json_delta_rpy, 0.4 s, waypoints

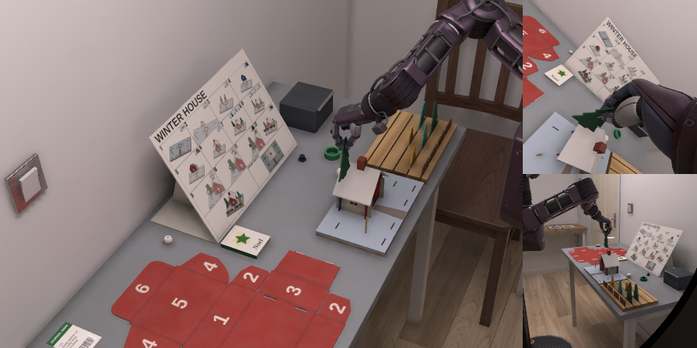R 463 121 237, 9 -3 -100, 95 30 8, 0, tips 12 35 104, 20 46 105, 5 46 105, -8 35 47, -18 35 42. Base. Camera -381 1155 1242, 57 -53 -63, -71 -71 -5

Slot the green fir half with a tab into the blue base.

{"arm": {"position": {"x": -4.3, "y": 26.4, "z": -82.1}, "rotation": {"roll": -0.1, "pitch": -0.3, "yaw": 0.2}, "thumb": {"thumb_x": 2.0, "thumb_y": 11.1, "thumb_z": -4.0}, "index": {"index_x": -1.5, "index_y": -5.5, "index_z": -1.9}, "middle": {"middle_x": -0.7, "middle_y": -4.9, "middle_z": -2.5}, "ring": {"ring_x": -0.1, "ring_y": 0.1, "ring_z": -0.1}, "little": {"little_x": 0.3, "little_y": 0.0, "little_z": -0.1}}}
